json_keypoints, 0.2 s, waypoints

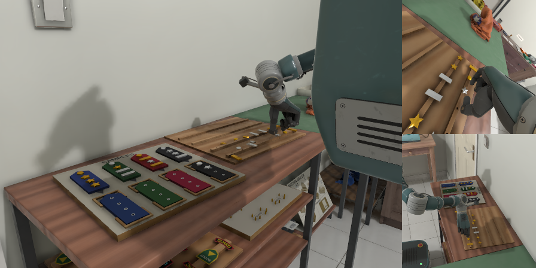R 480 -426 876, 0 0 -100, 2 -100 0, 18, tips 17 24 106, 17 70 108, 7 44 74, -10 41 66, -21 39 60. Base. Camera -37 399 1175, 70 -65 -30, -68 -73 -1
{"arm": {"points": [479.9, -426.4, 995.8, 479.2, -407.0, 875.8, 479.9, -445.3, 875.7], "thumb": [17.0, 23.7, 106.5], "index": [16.8, 70.4, 107.7], "middle": [6.6, 43.6, 74.0], "ring": [-10.3, 40.5, 66.1], "little": [-21.2, 39.3, 59.8]}, "base": [0.0, 0.0, 0.000]}

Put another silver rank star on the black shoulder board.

{"arm": {"points": [480.0, -427.7, 985.9, 478.8, -411.9, 865.8, 479.9, -444.1, 865.9], "thumb": [17.9, 27.1, 106.4], "index": [16.8, 65.4, 107.7], "middle": [6.6, 43.6, 74.1], "ring": [-10.4, 40.5, 65.9], "little": [-20.9, 39.4, 59.7]}}
